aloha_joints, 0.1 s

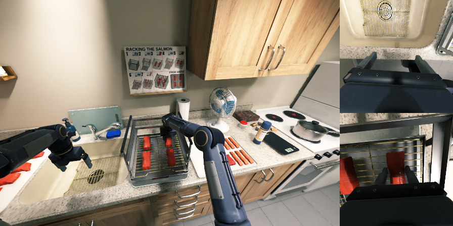R joints -10 63 9 51 -36 61 27, 689 -83 262, 25 0 -97, 1 -100 0, 50. L joints 17 19 -1 86 -20 69 -12, 458 401 357, 1 0 -100, 0 -100 0, 110. Torso joints 582. Base. Head -8 32. Camera 63 -11 887, 84 -12 -53, -14 -99 0
[0.299, 0.337, -0.015, 1.500, -0.344, 1.207, -0.202, 1.00, -0.171, 1.095, 0.159, 0.891, -0.624, 1.057, 0.464, 0.45, 0.582, 0.000, 0.000, 0.000, -0.138, 0.560]

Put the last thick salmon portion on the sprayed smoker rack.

[0.299, 0.337, -0.015, 1.500, -0.344, 1.207, -0.202, 1.00, -0.172, 1.097, 0.157, 0.890, -0.624, 1.058, 0.467, 0.62, 0.582, 0.000, 0.000, 0.000, -0.139, 0.560]
